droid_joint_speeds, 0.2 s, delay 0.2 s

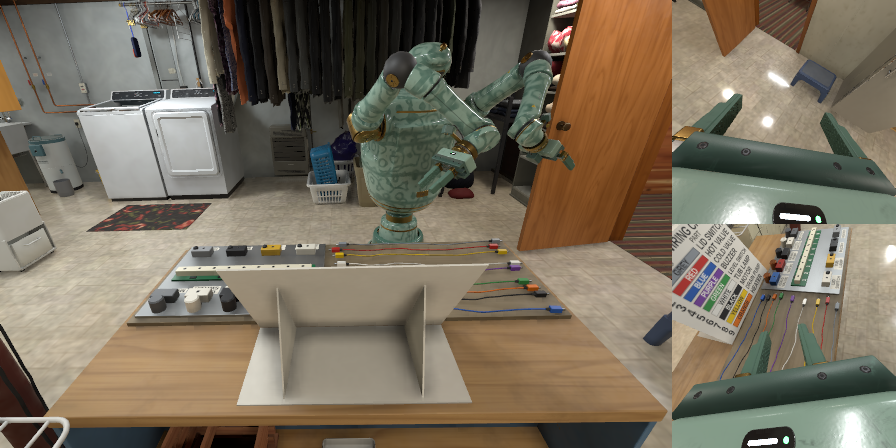R joints 139 7 -141 100 149 -123 18, 485 -252 245, 0 -82 -57, -100 0 -1, 39. L joints 139 8 -141 100 149 -123 17, 485 255 245, -1 82 -58, 100 0 0, 110. Torso joints 276. Base. Camera 1147 -812 537, -83 35 -43, 40 91 -3

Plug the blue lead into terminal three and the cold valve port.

[0.31, -0.15, -0.18, 0.16, 0.02, 0.34, -0.18, 0.65, 0.30, -0.15, -0.17, 0.16, 0.03, 0.32, -0.17, 0.00, -0.086, 0.000, 0.000, 0.00]
